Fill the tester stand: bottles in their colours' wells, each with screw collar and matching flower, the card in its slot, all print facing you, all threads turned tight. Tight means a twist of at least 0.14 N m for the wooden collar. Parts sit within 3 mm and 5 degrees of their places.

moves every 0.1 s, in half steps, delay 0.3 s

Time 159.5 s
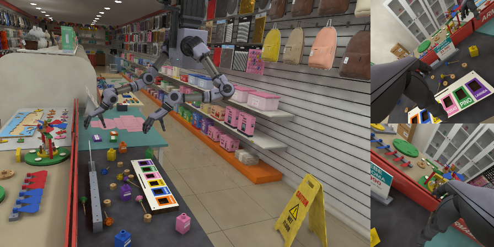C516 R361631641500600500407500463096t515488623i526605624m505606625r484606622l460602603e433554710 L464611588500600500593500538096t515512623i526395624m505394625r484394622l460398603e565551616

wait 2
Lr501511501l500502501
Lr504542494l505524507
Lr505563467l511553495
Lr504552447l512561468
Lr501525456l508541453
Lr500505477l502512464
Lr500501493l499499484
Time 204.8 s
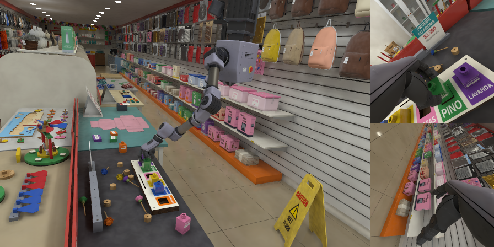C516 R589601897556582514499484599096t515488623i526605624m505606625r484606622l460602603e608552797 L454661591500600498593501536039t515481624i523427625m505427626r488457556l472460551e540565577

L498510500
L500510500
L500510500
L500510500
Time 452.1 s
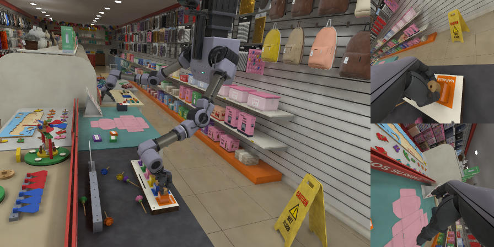C516 R352601745516582555414484548096t515488623i526605624m505606625r484606622l460602603e448552712 L487661512499600500447499416025t515473624i522434625m505432625r488457556l472460551e520575543

Lm500510497
L498502501500498500500t500490498i500504499m500505499
L498502501500494500500t500499500i500501500m500501500
L500500502500470500500t500501500i500499500m500500499
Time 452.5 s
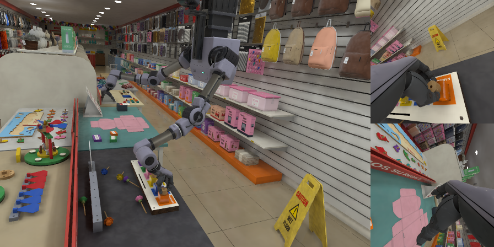C516 R352601745516582555414484548096t515488623i526605624m505606625r484606622l460602603e448552712 L487661512500600500429499430026t515473624i522434625m505432625r488457556l472460551e516575546

L499500504500428500500m500499500
L501500502502396500500t500500499i500499500
L502500500502388500500t500500499m500499500
L500500500501384502500t500504500i500496500m500496500
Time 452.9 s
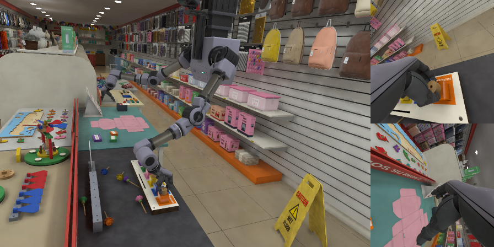C516 R352601745516582555414484548096t515488623i526605624m505606625r484606622l460602603e448552712 L487661512500600499436499424028t515475624i522433625m505431625r488457556l472460551e517574544

L500498500501386502500t500505501i501495500r500502504l500502504
L502498500501382502500i501494500r500501505l500501504
L500498502501384502500t500501500i500498500r500500507l500501504
L500500502501382502500r500501506l500501505
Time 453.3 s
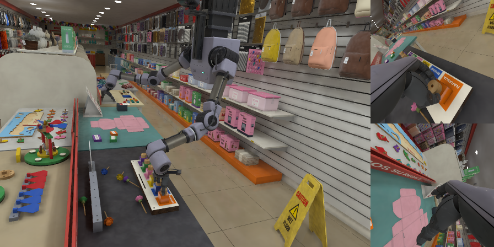C516 R352601745516582555414484548096t515488623i526605624m505606625r484606622l460602603e447552712 L486661512500600499510499400032t515477624i523430626m505430625r488457556l472460551e536579539

L500500502500382502500r500501505
L500498502499388504500l500501504
L498498501499394504500
L498498500499400504500r500500501
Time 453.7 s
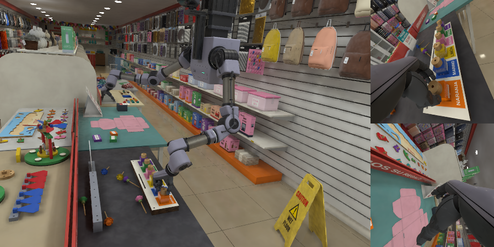C516 R352601745516582555414484548096t515488623i526605624m505606625r484606622l460602603e447552712 L486661512502600500582499443039t515480624i523426626m505427625r488458563l473461556e563582541

L496498499498402501500
L498500501498402501500
L498500501498404501500
L498500500498400500500
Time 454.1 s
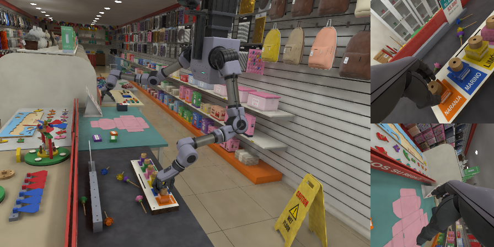C516 R352601746516582555414484548096t515488623i526605624m505606625r484606622l460602603e448552712 L486661512501600501598499519039t515480624i523426626m505427625r489459565l473462559e574585557

L497500497498398500500
L497498497498392500500
L499498498498386500500
L499498498499382498500
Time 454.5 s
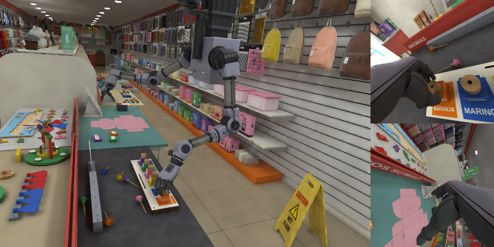C516 R352601746516582555414484548096t515488623i526605624m505606625r484606622l460602603e448552712 L486661512500600502560499580039t515480624i523426626m505427625r489459566l473462560e568589572

L500498498497408497500
L500498498497450497500
L502500500
hold
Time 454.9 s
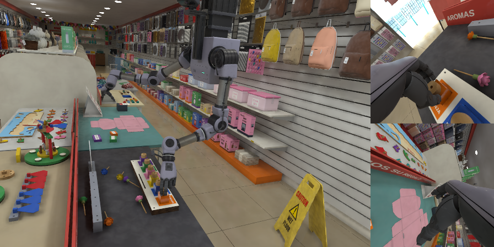C516 R352601746516582556414484548096t515488623i526605624m505606625r484606622l460602603e448552712 L486661512499600501482499598039t515480624i523426626m505427625r489459566l473462560e550590576

hold
L500500500500504500500t500497500i500504500m500503500
L500500500500508500500t500494500i499507500m500507500
L500500500500512500500t500491500i499510500m500510500
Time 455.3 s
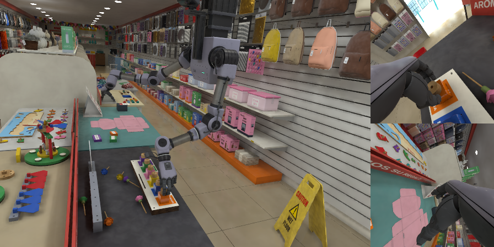C516 R352601745516582555414484548096t515488623i526605624m505606625r484606622l460602603e448552712 L486661512500600500461500592039t515480624i523426626m505427625r489459566l473462560e544590576

L500500500500518500500t500491500i499506500m500505500
L500500500500550500500t500501500m500500499
L500502500500586500500t501488497i500506498m500507497r500500499l500500499
L504502501500604500500t502475491i499512496m500514494r500500497l500500497
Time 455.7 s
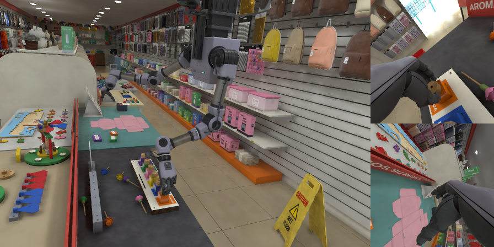C516 R352601745516582555414484548096t515488623i526605624m505606625r484606622l460602603e448552712 L486661512500600500466500594029t515476624i522432626m505432626r489459566l473462560e545590576

L502502500500608500500t503465486i499516494m500518493
L502502500500608500500r500500497
L502500500500604502500i499516495m500518493r500500497l500500498
L502502500500602502500l500500498
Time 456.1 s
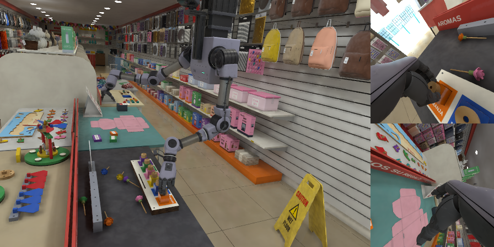C516 R352601746516582555414484548096t515488623i526605624m505606625r484606622l460602603e447552712 L486661512500600500519500598025t516474624i522436625m505433625r489459565l473462559e558590577

L502502499500598502500r500500497l500500498
L502502499502598500500t502467487r500499497l500500498
L502502499502598500500t502468487i499514495m500517493l500499498
L500502498502600500500t501469488r500499497l500499498
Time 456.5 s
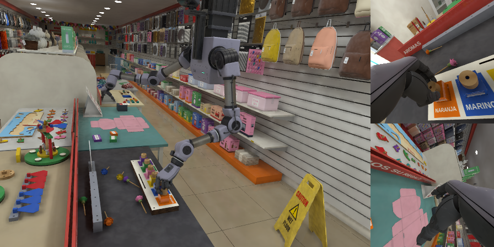C516 R352601746516582555414484548096t515488623i526605624m505606625r484606622l460602603e447552712 L486661513501600500582500557024t516473624i522436625m505433625r489459561l473462556e571588568

L500504498500604500500t501470488m500516493l500499498
L501502496502592500500t501471489i499513496m500516494r500499498l500499498
L499500498502564500500
L499502498502544500500r500499499l500499499
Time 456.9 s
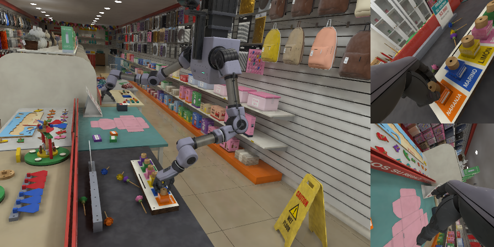C516 R352601746516582555414484548096t515488623i526605624m505606625r484606622l460602603e447552712 L486661513500600499599500489024t516473624i522436625m505433625r488458558l473462553e572584550

L499502498502538500500
L499502498500532500500
L499502498500522500500
L498502500500516498500t497472490i499514495m500515494
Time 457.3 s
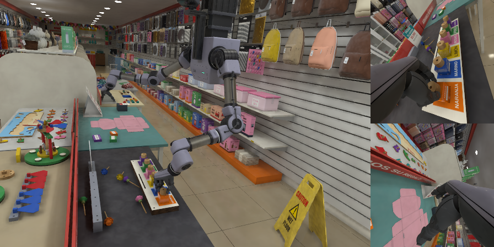C516 R352601745516582555414484548096t515488623i526605624m505606625r484606622l460602603e448552712 L487661513500600500580500440024t517473624i522436625m505433625r488457556l472461551e563581541

L500500500500500500500
hold
hold
hold
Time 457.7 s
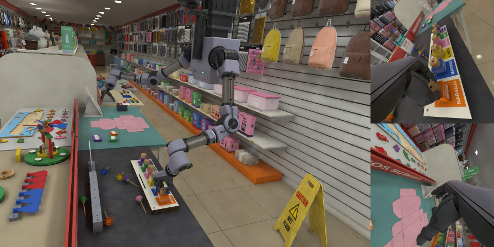C516 R352601745516582555414484548096t515488623i526605624m505606625r484606622l460602603e448552712 L487661513500600500569500428024t518473624i522435625m505434625r488457555l472460551e558581539

hold
Lt497471489
L500500500
L502500500
hold
L502500500
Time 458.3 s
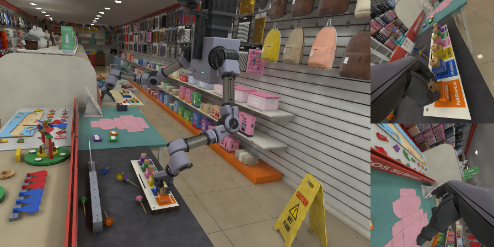C516 R352601746516582555414484548096t515488623i526605624m505606625r484606622l460602603e448552712 L487661513499600500571500430024t517473624i522436625m505434626r488457555l472460551e560581540

L502502500
L502504500
L502504500
hold
hold
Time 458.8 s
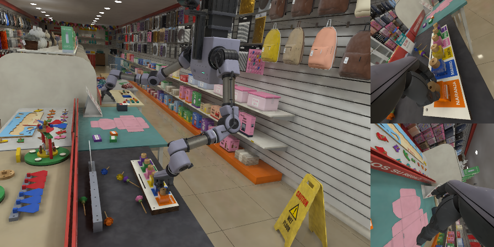C516 R352601745516582555414484548096t515488623i526605624m505606625r484606622l460602603e448552712 L487661513499600500571500430024t516473624i522436625m505433626r488457555l472460551e560581540

L502504500t498485496i500507498m500509497
L502506500t500499500i500501500m500501500
L502504500t500501500i500499500m500499500
L502500500
L500490500t499500500i500499500m500499500
L500474498t499500500i500499500m500499500
L500458498t499504500i500495500m500496500r500500501
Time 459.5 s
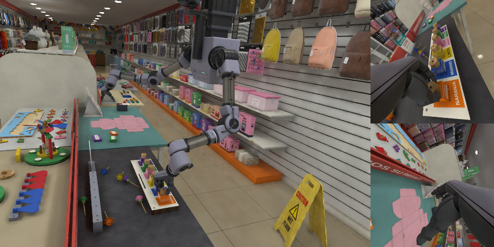C516 R352601746516582555414484548096t515488623i526605624m505606625r484606622l460602603e448552712 L487661513499600500571500430027t516475624i522434625m505432626r488457555l472460551e560581540

L500450500t499507500i501491500m500492499r500502505l500501504
L500454502t500510500i501489500m500490499r500503506l501502505
L500468502t500510500i501489500m500490499r500503507l501502506
L500484500t500510500i501489500m500490500r500501506l500501505
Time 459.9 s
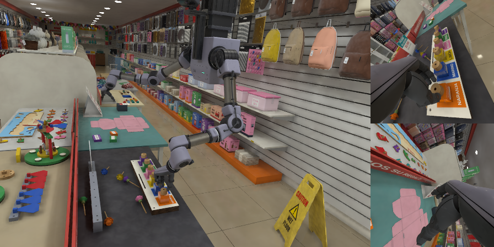C516 R352601745516582555414484548096t515488623i526605624m505606625r484606622l460602603e448552712 L487655513499600499571500429032t515477624i522431625m505429626r488457556l472460551e563580538

Lt500508500i501491500
Ll500500502
Li500498500r500500501
hold
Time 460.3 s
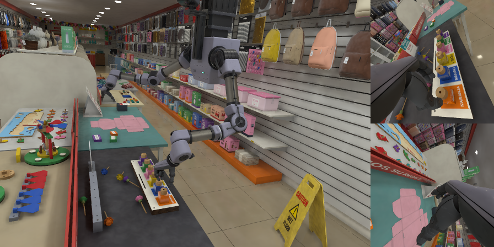C516 R352601745516582555414484548096t515488623i526605624m505606625r484606622l460602603e447552712 L487649513499600500571500429058t515489624i524417626m505416625r489460564l473463558e567578536

Lt500502500i500497500m500505499
Lt500508501i501491501m500522490
Lt500515500i501485500m500536472
Lt500517498i501486499m500535460
Li501491499m500521461
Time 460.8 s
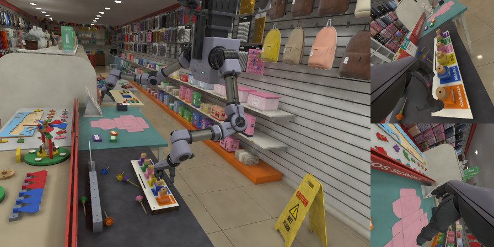C516 R352601745516582555414484548096t515488623i526605624m505606625r484606622l460602603e448552712 L487649513499600500571500429064t515493624i524412626m505417625r489460566l473463559e567578536

hold
Lm500501490
Li500499500m500500496
hold
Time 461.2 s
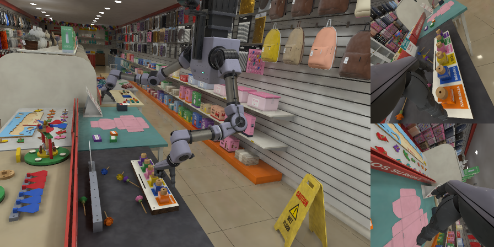C516 R352601745516582555414484548096t515488623i526605624m505606625r484606622l460602603e448552712 L487649513499600500571500429070t515511623i526396625m505456581r489460566l473463559e567578536

hold
hold
hold
hold
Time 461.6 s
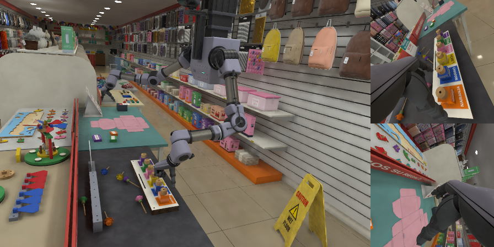C516 R352601745516582555414484548096t515488623i526605624m505606625r484606622l460602603e448552712 L487649513499600500571500429071t515512623i526395625m505456574r489460566l473463559e567578536

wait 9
R498494500 L517498498500506498500t500492502i499504501
R496486501500502502500 L538498495503514495500t500489502i499508501
R491474502499504504500 L571496489504524491500t500486502i499510501
R486460505497506505500 L597494485507532487500t500488500i499511500
R483446504496508507500 L615494484508538485500t500490500i499510500
R480436505496508507500 L617494484508538485500t500491500i499511500
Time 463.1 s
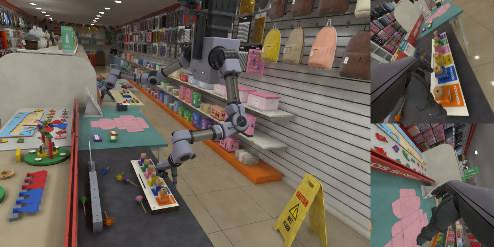C516 R352600746516582555414483549096t515488623i526605624m505606625r484606622l460602603e447551712 L491649513501600501567500426064t515506624i525399626m505456574r489460566l473463559e569577535

R477422509496510509500 L617494484508538484500t500490500i499511500
R479412511493512511500 L609496486508536485500t500489500i499511500
R481404512493514513500 L581496489507528489500t500490500i499511500
R484400513491514512500 L551498494506518491500t500492500i499511500
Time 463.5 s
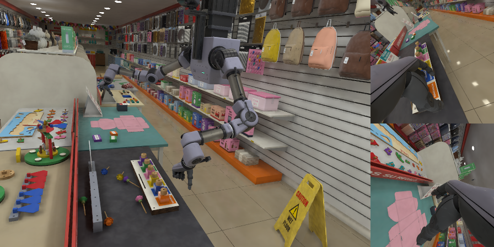C516 R348589746514584552418481554096t515488623i526605624m505606625r484606622l460602603e444547712 L515647509511599504546498411043t515493625i524413626m505456574r489460566l473463559e578569527

R486396513491514512500 L524500496503510495500t500493500i499511500
R490394514491514512500 Lt500492500i500506500
R497394514489514512500 Lt500497500i500504500
R500398516489514512500
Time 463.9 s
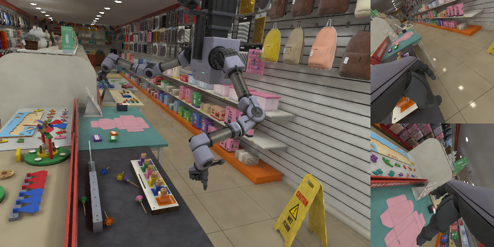C516 R344569748512588546426477563096t515488623i526605624m505606625r484606622l460602603e440537713 L533646507520598505526500403025t515481625i523427626m505456574r489460566l473463559e583565524

R504398517486514513500 Lt500496499i499506499m500500499
R508402517487514511500 Lt500498500i500501500m500501500
R513410516489512512500 Li500499500m500501500
R513420516489510510500 Lm500500501
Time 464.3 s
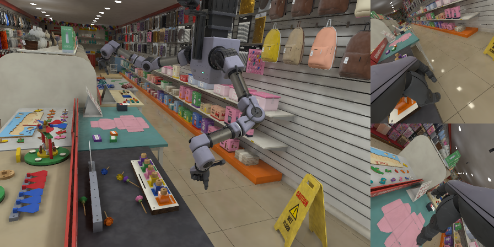C516 R343546751508592538435476572096t515488623i526605624m505606625r484606622l460602603e436526714 L534646507521598505524500403016t515475625i522434626m505456574r489460566l473463559e583565524

R515432514490510508500
R514440512490508508500 Lm500499500
R512454509492506506500
R510462509493506504500
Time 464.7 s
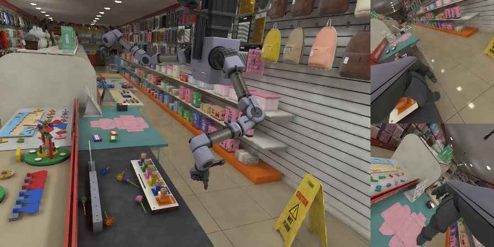C516 R345527755502596528444478580096t515488623i526605624m505606625r484606622l460602603e435516716 L534646507521598505524500403013t515473625i522434626m505457574r489460566l473463559e583565524

R507474506495504503500
R505484503498502501500
hold
hold
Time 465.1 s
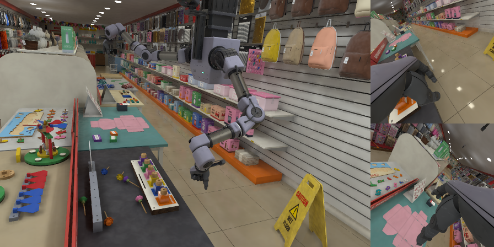C516 R347516756499598522449481584096t515488623i526605624m505606625r484606622l460602603e434510717 L534646507521598505524500403014t515473625i522434626m505456574r489460566l473463559e583565524

R500500500
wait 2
B500501494
B501502484
B502504472
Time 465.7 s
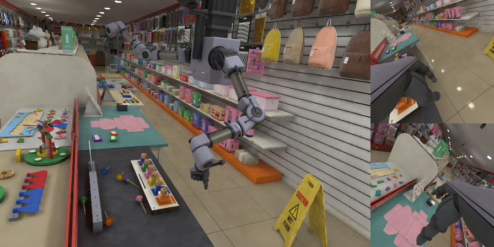C516 R348514757499598521450481585096t515488623i526605624m505606625r484606622l460602603e434509718 L534646507521598505524500403014t515473625i522434626m505456574r489460566l473463559e583565524

B502505461
B503507451
B504508442
B504509434
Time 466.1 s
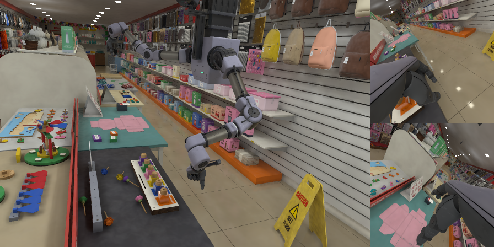C516 R354514765500598521454481587096t515488623i526605624m505606625r484606622l460602603e438509721 L528647507521598504520500402014t515473625i522434626m505456574r489460566l473463559e578565521

B504509429
B505510424
B505510422
B505511421
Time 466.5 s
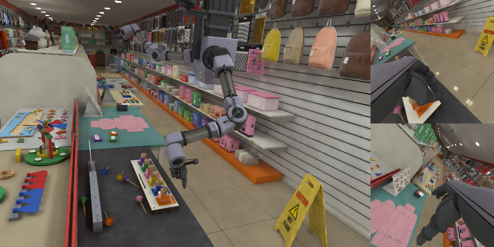C516 R378514791503598521469481593096t515488623i526605624m505606625r484606622l460602603e454509734 L507646507522598501503500400014t515473625i522434626m505456574r489460566l473463559e558565513

B505510424
B505510427
B504509432
B504508438
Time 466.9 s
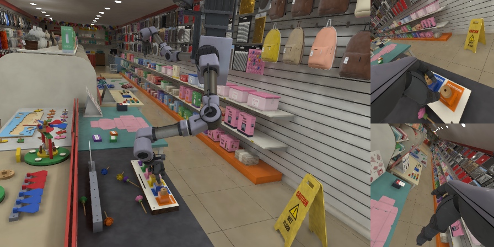C516 R419514820508598519492481598096t515488623i526605624m505606625r484606622l460602603e480509747 L478647514521598496480500402014t515473625i522434626m505456574r489460566l473463559e529565508

B504507444
B503506453
B502505464
B501504475
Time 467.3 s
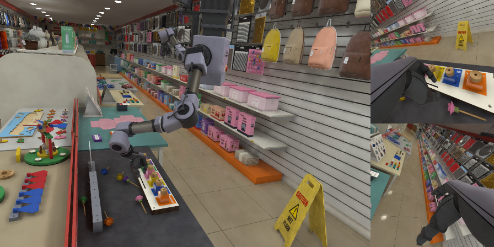C516 R460514837511598517512481597096t515488623i526605624m505606625r484606622l460602603e504509753 L454646526520598491460500408014t515473625i522434626m505456574r489460566l473463559e503565509

B501502487
hold
hold
hold
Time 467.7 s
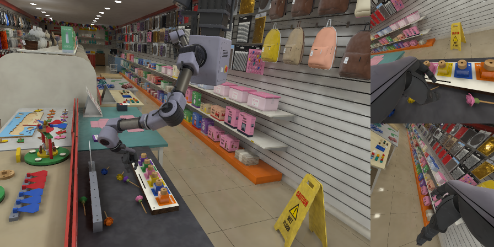C516 R484514843513598516523481595096t515488623i526605624m505606625r484606622l460602603e518509754 L442646534519598489449500414014t515473625i522434626m505456574r489460566l473463559e489565512

hold
hold
R500504500 L500504500
R500518500e500518500 L500518500e500518500
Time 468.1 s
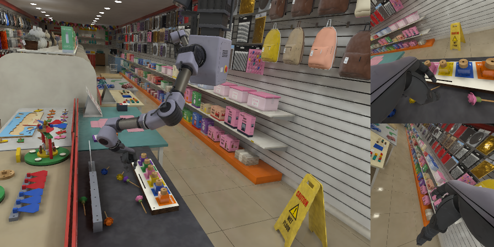C516 R485514843514598516524481595096t515488623i526605624m505606625r484606622l460602603e519509754 L441646535519598489449500414014t515473625i522434626m505456574r489460566l473463559e488565512

R500534500e500534500 L500534500e500534498
R500546500e500546500 L500546500e500546502
R500552500e504550501 L500552500e500550508
R500548500e504546501 L500548500e500546506
R500542500e502542500 L500542500e500542502
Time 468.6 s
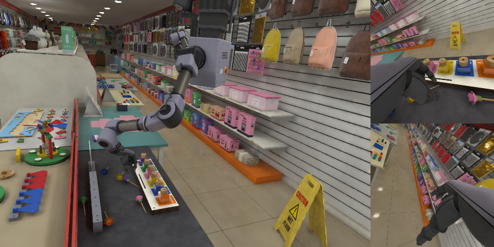C516 R485518843514598516524481595096t515488623i526605624m505606625r484606622l460602603e519513754 L441651535519598489449500414014t515473625i522434626m505456574r489460566l473463559e488569513

R500532500e498534500 L498532500e500534494
R500520500e496526499 L500520500e501524488
hold
hold
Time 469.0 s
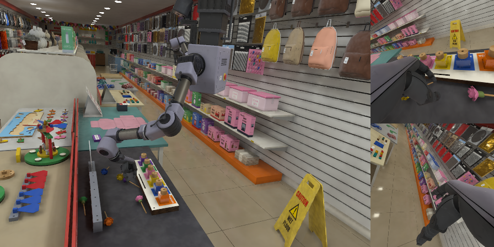C516 R485528843514598516524481595096t515488623i526605624m505606625r484606622l460602603e519523755 L441661535519598489449500414014t515473625i522434626m505456574r489460566l473463559e488579514

hold
hold
hold
L510500486503506497500
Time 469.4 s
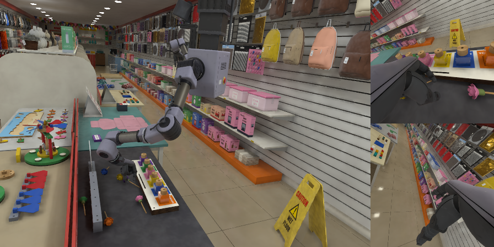C516 R485531843513598516524481595096t515488623i526605624m505606625r484606622l460602603e519526754 L441663535519598489449500414014t515473625i522434626m505456574r489460566l473463559e488582512

L522498469504512493500
L541494442508522485500
L554490425511530480500
L554494423509530480500
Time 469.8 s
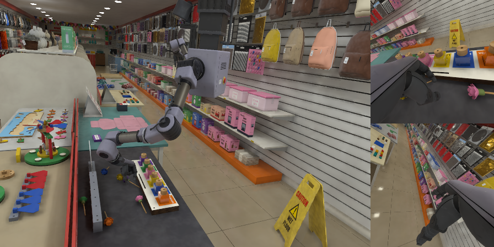C516 R485531843514598516524481595096t515488623i526605624m505606625r484606622l460602603e519526754 L442663534519598490447501415014t515473625i522434626m505456574r489460566l473463559e488581512

L550502434508526484500
L534510457505516489500
L516512479501508494500
L503510495500504498500
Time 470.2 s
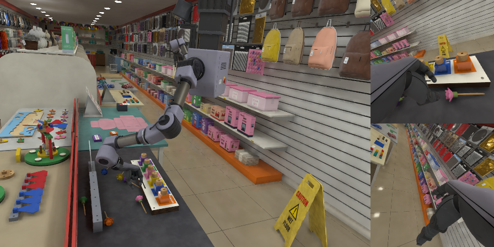C516 R485531843514598516524481595096t515488623i526605624m505606625r484606622l460602603e519526754 L453662519529595491433514427014t515473625i522434626m505456574r489460566l473463559e487579510

L502506499
hold
hold
hold
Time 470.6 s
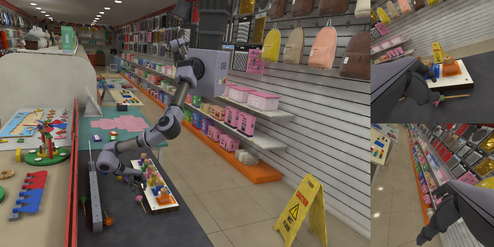C516 R485531843514598516524481595096t515488623i526605624m505606625r484606622l460602603e519526754 L457664513534594492428520433014t515473625i522434626m505456574r489460566l473463559e487581511

L498510500
L500522500
L500536502
L500546500
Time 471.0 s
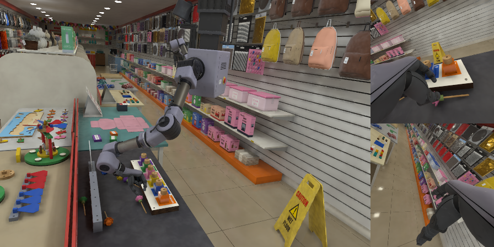C516 R485531843514598516524481595096t515488623i526605624m505606625r484606622l460602603e519526754 L457664513534594491428520433014t515473625i522434626m505456574r489460566l473463559e487581512

L500546500
L500540500
L500528500
L500514500
